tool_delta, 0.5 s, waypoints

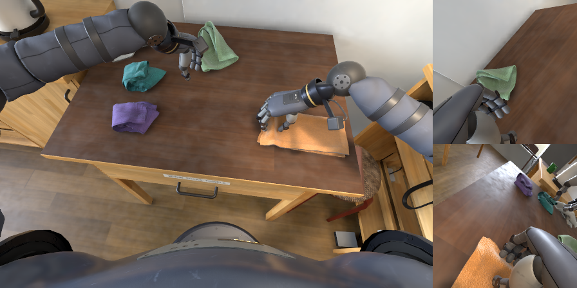R 167 527 336, -2 100 0, -99 -2 15, 30, tips 15 23 124, 21 69 125, 4 68 125, -13 66 122, -28 72 110. L -71 439 472, 0 100 0, -42 0 -91, 30, tips 15 -24 124, 21 -70 125, 4 -69 125, -12 -70 122, -27 -72 109. Base. Head 0 62. Camera 1347, 0 88 47, 100 0 0

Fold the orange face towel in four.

R500494504500500500482t500509500i500491500m500491500r500489500l501489500 L500500500500500500501t500500500i500500500m500499500r500500500l500500500 B500500500
